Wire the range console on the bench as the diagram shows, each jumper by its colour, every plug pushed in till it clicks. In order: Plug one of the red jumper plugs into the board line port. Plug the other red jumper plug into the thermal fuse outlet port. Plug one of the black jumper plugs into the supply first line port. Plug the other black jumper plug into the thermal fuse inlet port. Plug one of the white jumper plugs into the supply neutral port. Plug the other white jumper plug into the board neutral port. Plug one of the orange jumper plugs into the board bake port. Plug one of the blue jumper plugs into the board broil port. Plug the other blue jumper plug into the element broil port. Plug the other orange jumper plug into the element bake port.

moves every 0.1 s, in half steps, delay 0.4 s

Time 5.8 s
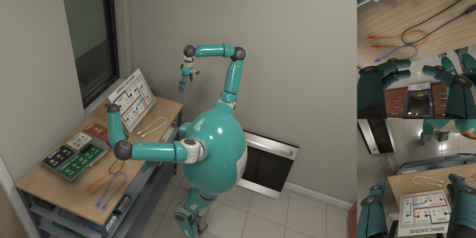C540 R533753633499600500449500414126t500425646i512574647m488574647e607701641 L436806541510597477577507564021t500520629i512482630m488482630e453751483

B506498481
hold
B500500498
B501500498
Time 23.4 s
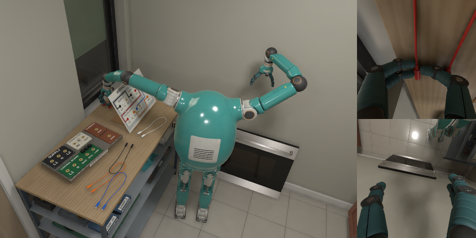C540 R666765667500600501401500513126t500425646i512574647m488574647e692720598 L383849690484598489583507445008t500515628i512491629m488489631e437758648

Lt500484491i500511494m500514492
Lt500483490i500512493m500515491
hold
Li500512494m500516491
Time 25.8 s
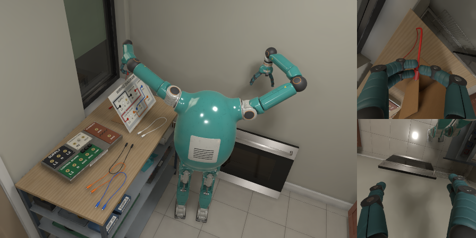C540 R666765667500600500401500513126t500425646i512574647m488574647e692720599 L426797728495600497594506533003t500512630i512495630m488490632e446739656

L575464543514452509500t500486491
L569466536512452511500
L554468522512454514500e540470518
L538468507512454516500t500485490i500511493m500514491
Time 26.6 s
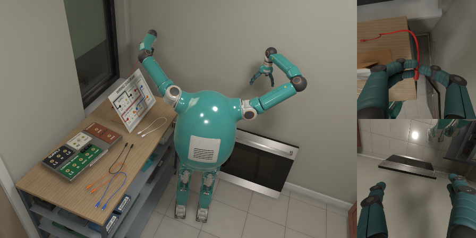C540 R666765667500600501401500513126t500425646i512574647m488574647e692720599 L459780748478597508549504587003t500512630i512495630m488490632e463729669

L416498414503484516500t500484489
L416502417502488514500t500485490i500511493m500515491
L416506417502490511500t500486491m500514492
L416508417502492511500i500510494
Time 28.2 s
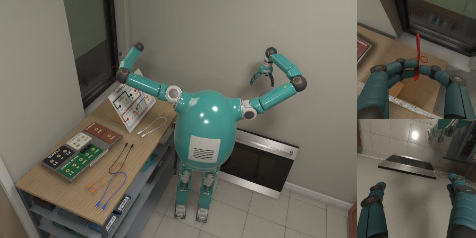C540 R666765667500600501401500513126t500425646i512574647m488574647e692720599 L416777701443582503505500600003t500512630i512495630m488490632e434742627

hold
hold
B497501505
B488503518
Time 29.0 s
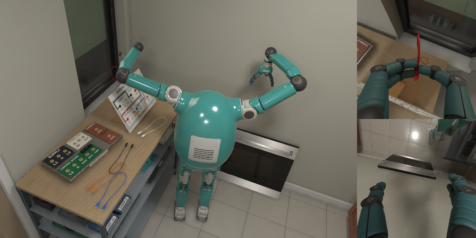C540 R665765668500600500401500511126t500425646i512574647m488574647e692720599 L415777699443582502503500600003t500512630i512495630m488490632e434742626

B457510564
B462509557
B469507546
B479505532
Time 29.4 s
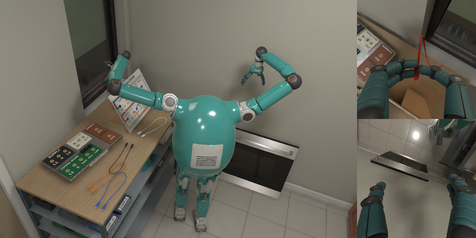C540 R647765667500600501400500496126t500425646i512574647m488574647e686720603 L396777657444582492487500599003t500512630i512495630m488490632e427742594

B491502515
B497503508
B494509516
B487517531
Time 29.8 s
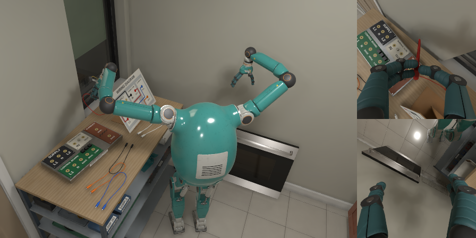C540 R630765662500600501402500479126t500425646i512574647m488574647e678720607 L384777613446582484471500596003t500512630i512495630m488490632e424742553

B480523543
B475528552
B473530557
B473530558
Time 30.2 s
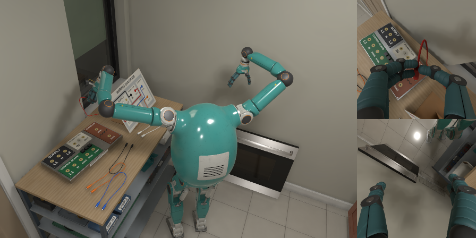C540 R624766665500600500403500475126t500425646i512574647m488574647e675720609 L380777603446582480466501594003t500512630i512495630m488490632e424742542

B474529556
B477526550
B482521540
B488515529
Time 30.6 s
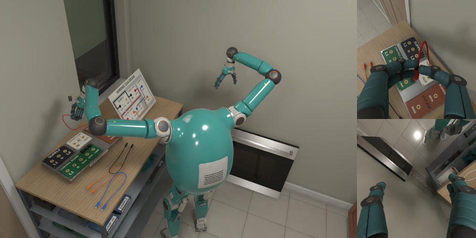C540 R598765658500600501409500459126t500425646i512574647m488574647e658720613 L367777558450582472452500587003t500512630i512495630m488490632e420742509

B494507515
hold
hold
hold
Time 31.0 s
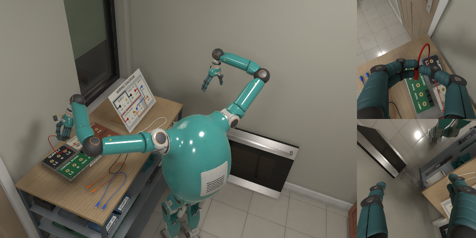C540 R576765650500600501415500447126t500425646i512574647m488574647e641720614 L362777518455582466440500580003t500512630i512495630m488490632e422742476

hold
hold
hold
hold
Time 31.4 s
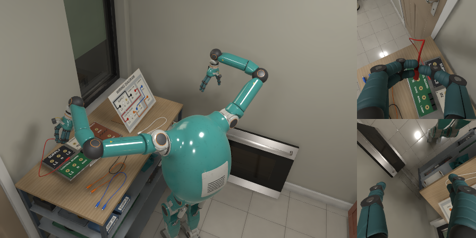C540 R575765651500600500416500446126t500425646i512574647m488574647e639720615 L362777516455582465439500579003t500512630i512495630m488490632e423742471

hold
hold
hold
hold
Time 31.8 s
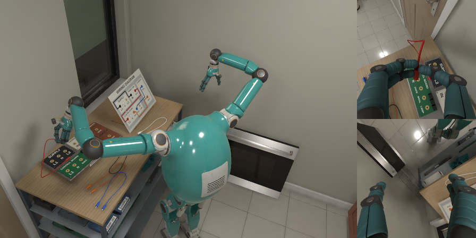C540 R574765650500600501416500446126t500425646i512574647m488574647e639720615 L362777515455582465438500579003t500512630i512495630m488490632e423742471

hold
hold
hold
hold
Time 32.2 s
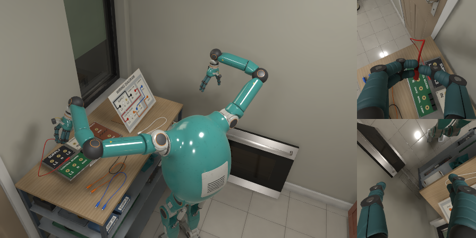C540 R574765650500600501416500446126t500425646i512574647m488574647e639720615 L362777515455582465438500579003t500512630i512495630m488490632e423742471

hold
hold
hold
hold
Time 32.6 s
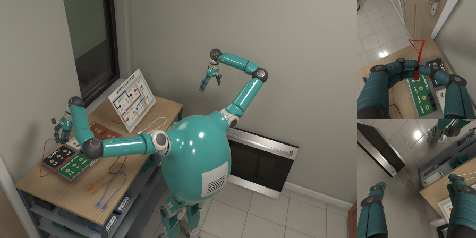C540 R574765650500600501416500446126t500425646i512574647m488574647e639720615 L362777515455582465438500579003t500512630i512495630m488490632e423742471

hold
hold
hold
hold
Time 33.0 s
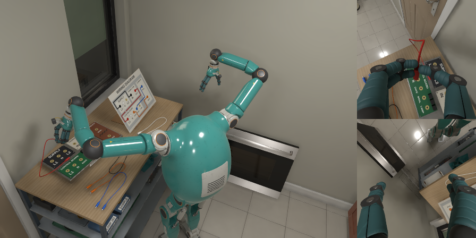C540 R574765650500600501416500446126t500425646i512574647m488574647e639720615 L362777515455582465438500579003t500512630i512495630m488490632e423742471

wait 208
L486510536495494507500
L474524571491490514500
L471544592483486520500
L477562592479482524500t500484490i500512493m500515491
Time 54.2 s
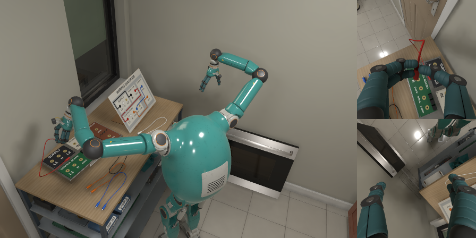C540 R574765650500600501416500446126t500425646i512574647m488574647e639720615 L362777515455582465438500579003t500512630i512495630m488490632e423742471

L488578572474480528500t500485490i500511493
L500592545471482531500t500483489i500512492m500516490e483510629
L512598511470486532500t500482487i500514491m500518489
L523596480470490532500t500483488i500512492m500516490
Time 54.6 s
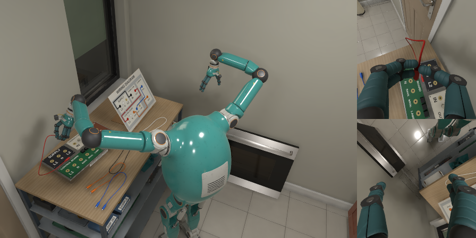C540 R575765650500600501416500446126t500425646i512574647m488574647e639720615 L358782528451575456433500574003t500512630i512495630m488490632e419734486

L529592448471498531500t500484489
L529578427471508528500t500486491i500510494m500514492e485554498
L521554418477518525500e485544462
L511536421483526520500e488532441
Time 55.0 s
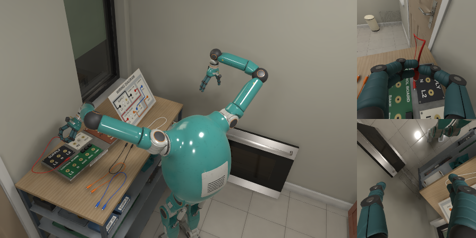C540 R574765650500600501416500446126t500425646i512574647m488574647e639720615 L357801537444550435424499565002t500512630i512495630m488490632e415736514

L504534446492524509500
L499536472498518501500
L498522489
hold
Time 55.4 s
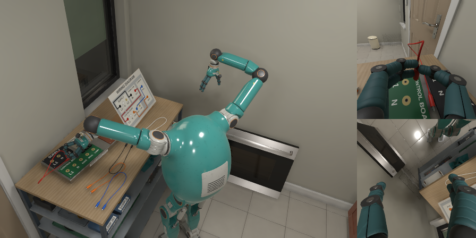C540 R574765650500600501416500446126t500425646i512574647m488574647e639720614 L363817523432522430428496569002t500512630i512495630m488490632e411747515

L500502500
hold
hold
hold
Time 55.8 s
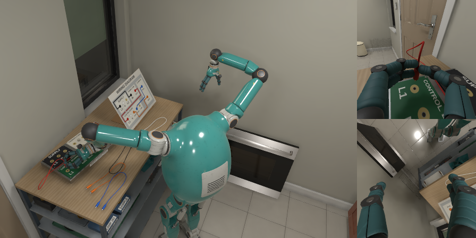C540 R575765650500600501416500446126t500425646i512574647m488574647e639720615 L363823515422517440438496579002t500512630i512495631m488490632e410751509

hold
hold
hold
hold
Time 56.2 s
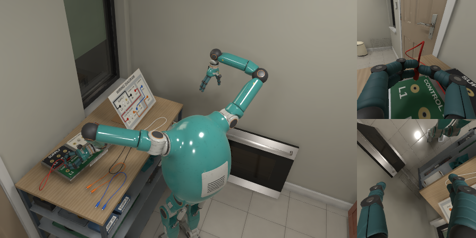C540 R574765650500600501416500446126t500425646i512574647m488574647e639720615 L363824515422517439438496578002t500512630i512495631m488490632e410751509

hold
hold
hold
hold
hold
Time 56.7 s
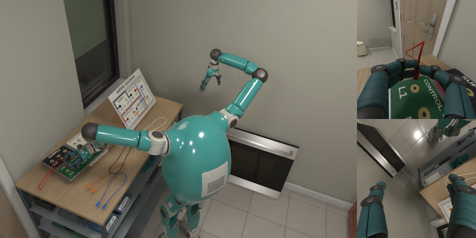C540 R575765650500600500416500446126t500425646i512574647m488574647e639720615 L363824515422517439438496578002t500512630i512495631m488490632e410751509

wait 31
L501502502501502502500
L503514503500502506500
L504526505498500510500
L503528503498500507500
L501526502
L500520500
L500516500
L501514502
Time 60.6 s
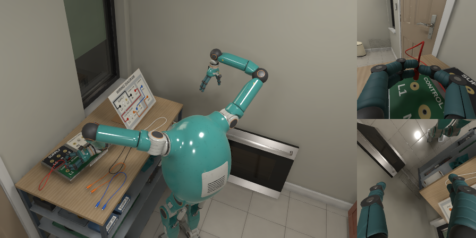C540 R575765650500600501416500446126t500425646i512574647m488574647e639720615 L363826516421514440439494579002t500512630i512495631m488490632e410754512

L503516500500500497500t500485490i500511493m500515491
L504520499500500494500t500483488i500512492m500517490
L504522499502502493500t500481487i500514491m500518489
L504526499t500480486m500519488
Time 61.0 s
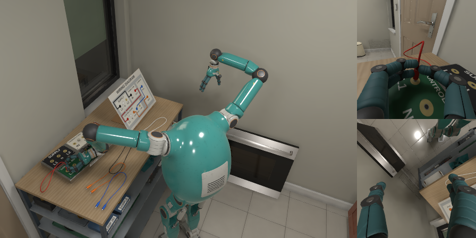C540 R575765650500600501416500446126t500425646i512574647m488574647e639720615 L363831516421513440439494579002t500512630i512495630m488490632e409757515

L503526497500500494500t500480485i500514491m500519487
hold
hold
L502518499500502497500
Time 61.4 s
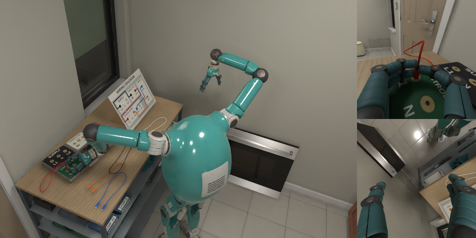C540 R575765650500600500416500446126t500425646i512574647m488574647e639720615 L364833516421514440439494579002t500512630i512495630m488490633e409758515

L502512499499502498500
L500510500499500498500
hold
hold
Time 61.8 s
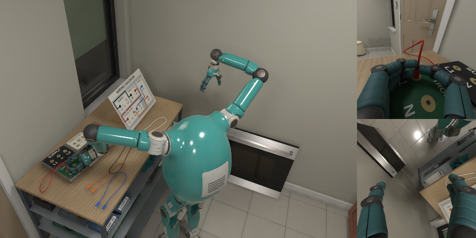C540 R575766650500600500416500446126t500425646i512574647m488574647e639720615 L364833516421514440439494579002t500512631i512495630m488490633e409759515

hold
hold
Lt500486490i500508494m500513491
Lt500498496i500496498m500501495
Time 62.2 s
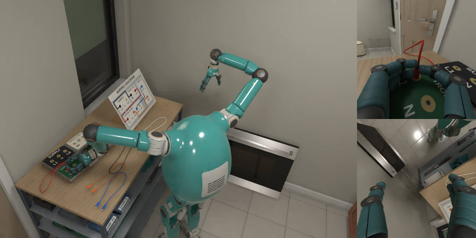C540 R575765650500600500416500446126t500425646i512574647m488574647e639720615 L364833516421514440439494579002t500512630i512495630m488490633e409759516

Lt500507500i500487500m500492498
Lt500508500i500486500m500491498
Lt500508501i500489501
Lt500503500i500496501
L502500499
L505500503
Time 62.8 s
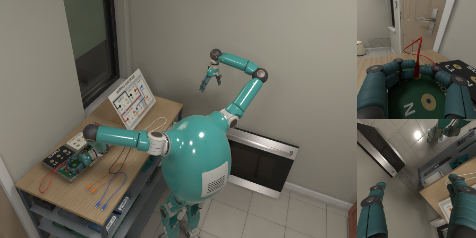C540 R575765650500600500416500446126t500425646i512574647m488574647e639720615 L364834516421515440439495579011t500515629i512488630m488487630e409759516

L531492523
L557476543503500497500m500501500
L554444540511502485500
L535414531519502476500
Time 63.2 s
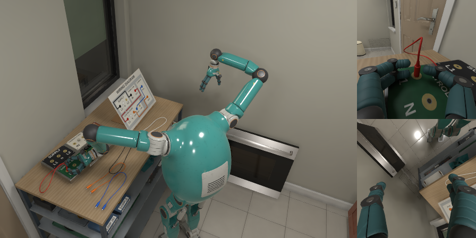C540 R575765650500600501416500446126t500425646i512574647m488574647e639720615 L364834516421514440439495579022t500520630i512481631m488481630e409759516

L512404540520500474500e515420439
L490414562517500477500e516440470
L473432585519496476500e511462501
L464446598523490472500e508472527
